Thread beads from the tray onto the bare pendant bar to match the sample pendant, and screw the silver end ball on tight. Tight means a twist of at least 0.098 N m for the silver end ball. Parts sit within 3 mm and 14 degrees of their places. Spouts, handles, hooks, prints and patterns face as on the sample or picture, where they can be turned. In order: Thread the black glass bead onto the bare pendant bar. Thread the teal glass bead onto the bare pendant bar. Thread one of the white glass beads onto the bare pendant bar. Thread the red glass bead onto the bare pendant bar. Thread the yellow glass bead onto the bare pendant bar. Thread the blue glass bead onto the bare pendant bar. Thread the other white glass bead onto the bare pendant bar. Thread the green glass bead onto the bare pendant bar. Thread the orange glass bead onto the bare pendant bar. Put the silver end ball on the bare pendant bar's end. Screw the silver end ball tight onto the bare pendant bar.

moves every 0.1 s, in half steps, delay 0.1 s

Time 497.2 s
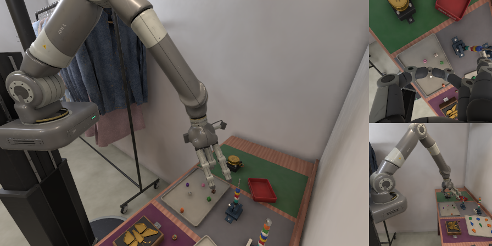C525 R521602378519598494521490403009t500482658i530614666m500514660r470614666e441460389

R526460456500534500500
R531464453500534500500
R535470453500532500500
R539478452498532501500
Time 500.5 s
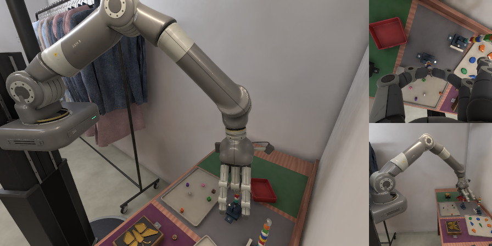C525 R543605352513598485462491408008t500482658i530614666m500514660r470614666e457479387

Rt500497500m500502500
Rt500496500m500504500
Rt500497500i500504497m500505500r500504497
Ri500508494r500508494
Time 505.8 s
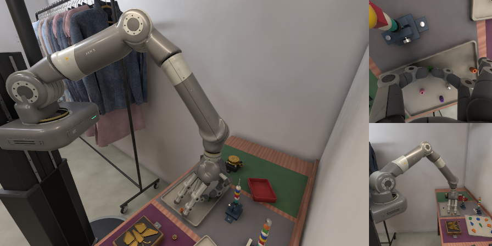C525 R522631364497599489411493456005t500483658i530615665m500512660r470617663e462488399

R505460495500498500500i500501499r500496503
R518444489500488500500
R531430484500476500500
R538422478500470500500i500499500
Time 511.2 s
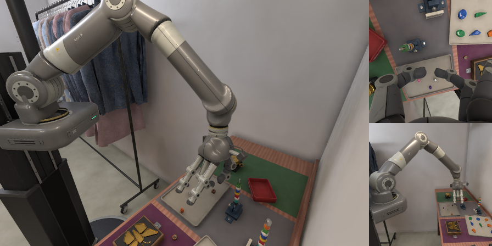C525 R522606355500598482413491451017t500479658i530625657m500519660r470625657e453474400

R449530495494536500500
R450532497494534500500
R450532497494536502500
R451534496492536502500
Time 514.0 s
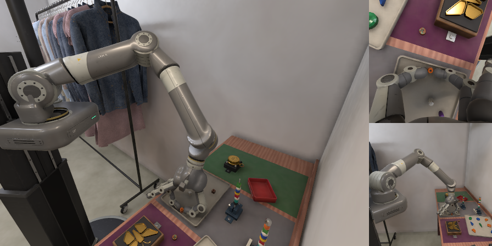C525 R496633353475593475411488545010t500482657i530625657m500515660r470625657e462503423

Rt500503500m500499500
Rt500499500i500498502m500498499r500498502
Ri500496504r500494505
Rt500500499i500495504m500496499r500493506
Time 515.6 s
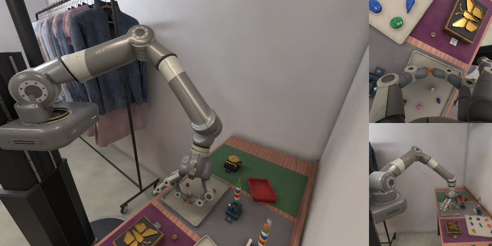C525 R504620353480593470404488526008t500482658i530613665m500513660r470614666e458496426

R542460501498466501500
R544462501498466501500
R544462501500466500500
R544462501500466500500
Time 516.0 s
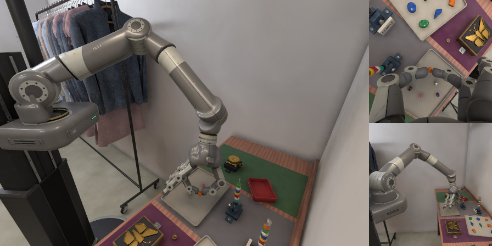C525 R513612353487593466401488503008t500482658i530613665m500513660r470614666e456492426

R544464501500466500500
R546464502499466498500
R544464501499466498500
R544462501500466500500
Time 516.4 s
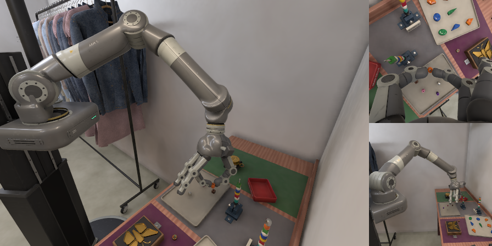C525 R523604353497593464404488476008t500482658i530613665m500513660r470614666e455487424

R544464501500468500500
R546464500500466500500
R546466500500466500500
R546466500501468498500
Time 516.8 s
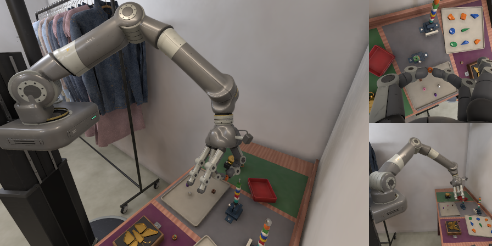C525 R535594354507593464415487449008t500482658i530613665m500513660r470614666e453481418

R539476500501478498500
R529486499500490500500
R517494502500496500500
hold
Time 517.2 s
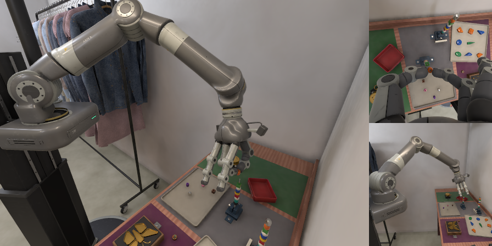C525 R541591354511593466421488440008t500482658i530613665m500513660r470614666e454481415

hold
R498500499
hold
hold
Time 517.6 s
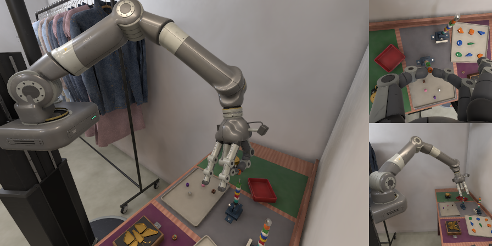C525 R541591354512593466421488440008t500482658i530613665m500513660r470614666e454480415

R503504495
R506508492
R506512492
R503514495
R500514500
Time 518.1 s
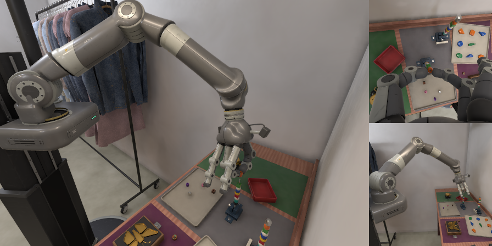C525 R542593352512593466421488440008t500482658i530613665m500513660r470614666e456482414

R500512500t500502499i500499501m500498500r500499500
R500510500
R500508500
hold
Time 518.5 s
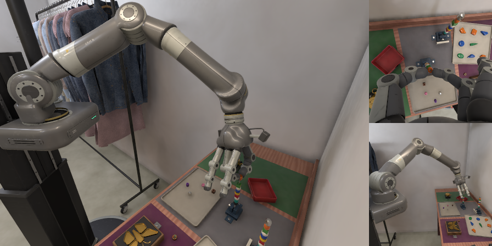C525 R543595352512593466421488440008t500483658i530613666m500514661r470612666e456484414

hold
hold
R500508500
R500516500
R499518498
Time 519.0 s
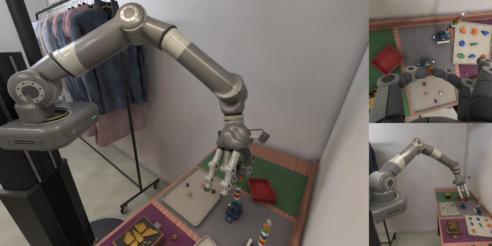C525 R542597352512593466421488440008t500483658i530613666m500514661r470613666e457485414

R499516498
R498510501t500501500m500499500
Rt500499500m500501500
Rt500498500m500502500
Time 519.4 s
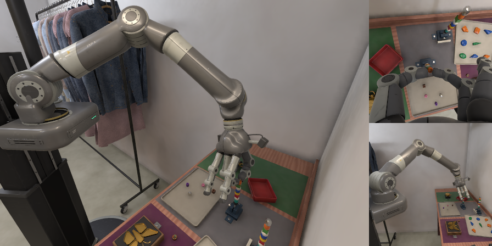C525 R542600352512593466421488440008t500483658i530613666m500514661r470613666e458486414

R500500500t500496500m500504500
Rt500496500m500504500
Rt500498500i500504497m500504500r500504497
Ri500508494m500502499r500508494
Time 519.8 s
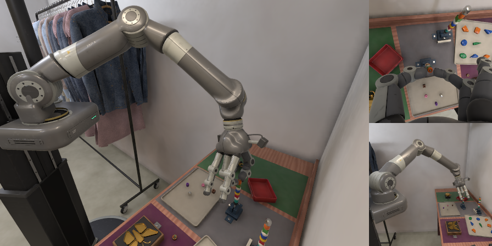C525 R542600352512593466421488440015t500479658i530613666m500518661r470613666e458486414

Ri500509493r500509494
Ri500508494r500507495
Ri500505496r500504497
Rr500502498
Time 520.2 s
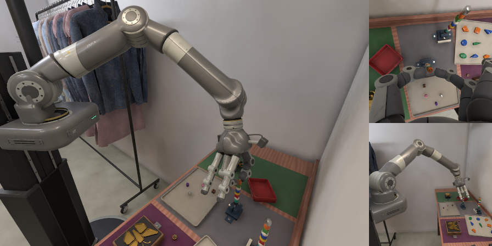C525 R542600352512593466421488440017t500479658i530623658m500519660r470623659e458486414

hold
Ri500502498
Rr500503497
R498500501
R487500505501498502500
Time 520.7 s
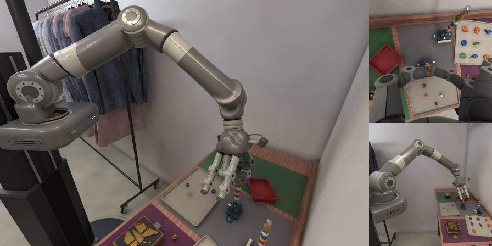C525 R542600352512593466421488440017t500479658i530622660m500519660r470622659e457486414

R473502513504496501500
R448514524511490503500
R430530531517482508500
R422542533519478509500e480452454
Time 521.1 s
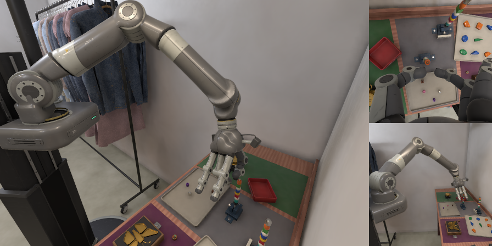C525 R536601356512595470424489436017t500479658i530622660m500519660r470622659e455481413

R418550534521476511500
R420552533521476511500
R424556532520476513500
R428558531518476514500
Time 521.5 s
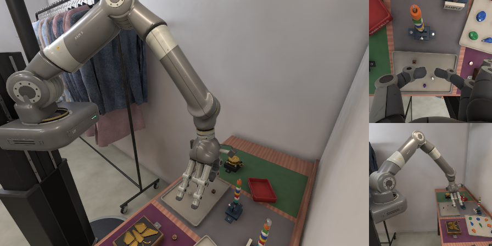C525 R516614364508599488440495420017t500479658i530622659m500519660r470622659e451472400

R439558528518478514500
R458548519513486509500
R478536510505494505500
R491518504
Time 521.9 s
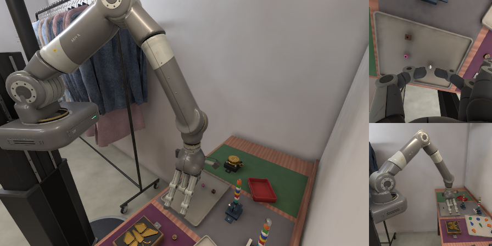C525 R504625370501600499452500413017t500479658i530622659m500519660r470622659e454474393

hold
hold
R499500498
hold
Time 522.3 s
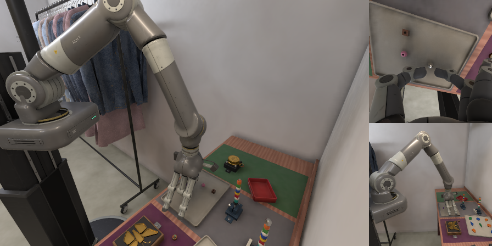C525 R503627370500600500452500412017t500479658i530622659m500519660r470622659e454475393

R500504500
R500510500
R498516501
R498520499
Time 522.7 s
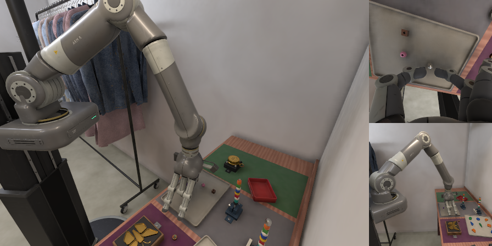C525 R503628370500600500452500412017t500479658i530622659m500519660r470622659e455476392

R499518498
R500514500
R500508500
hold
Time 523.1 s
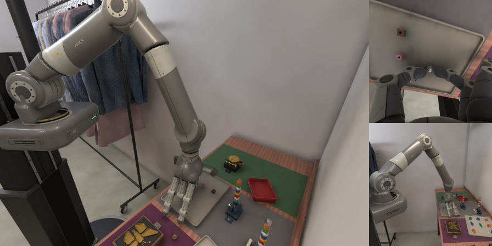C525 R503632370500600500452500412017t500479658i530622659m500519660r470622659e457478392

hold
Rt500504500m500496500r500502498
Rt500505500m500495500
Rm500495500
Rt500504500m500495500r500503497
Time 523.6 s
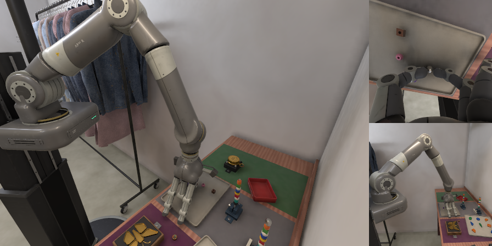C525 R503632370500600500452500412009t500483658i530622659m500515660r470621660e457478392

Rt500503500m500495500
Rt500501500m500495500
Rt500500499i500502498m500497498r500502498
Ri500499500m500498498r500500499
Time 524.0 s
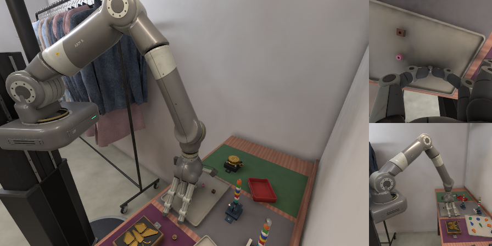C525 R503632370500600500452500412006t500483659i530622660m500512661r470621661e457478392

Ri500498502r500499500
Ri500499501r500499500
hold
Rt500502499i500500499m500498499
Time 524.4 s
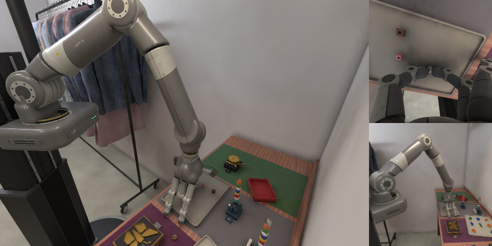C525 R503632370500600500452500412007t500483658i530619662m500513660r470614666e457478392

hold
R500498500t500503499i500499501m500496499r500505496
R500488500t500504498i500492506m500495497r500502498
R500476500502498499500i500492506m500494497r500499500
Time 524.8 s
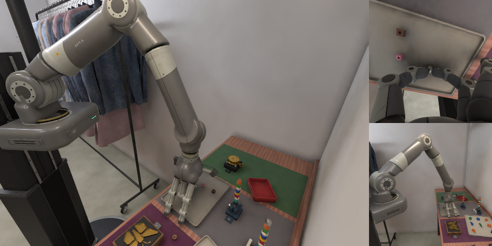C525 R503631370500600500452500412006t500483658i530617664m500513660r470613667e456478392

R502464499500494500500t500504498i500492506r500498502
R505458497500490500500i500492505r500499501
R511462495500478500500
R516466492501468502500
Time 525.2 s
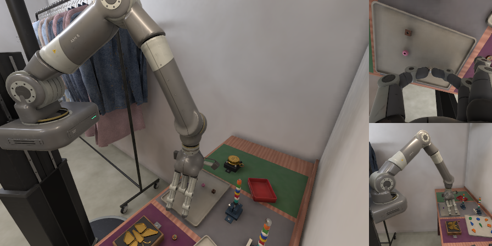C525 R505623370501600500461500408006t500483658i530606671m500513660r470610669e453472391

R518468491501464502500i500495502r500499501
R520468491500462500500i500495502
R520470491500462500500i500495503
R520470491500464500500i500494503
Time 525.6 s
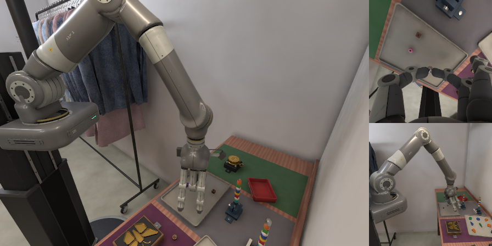C525 R509616368500600500489500401006t500483658i530600674m500513660r470607671e450470388

R524470490500464500500
R522472490500462500500
R524474488500462500500
R524474488500464500500
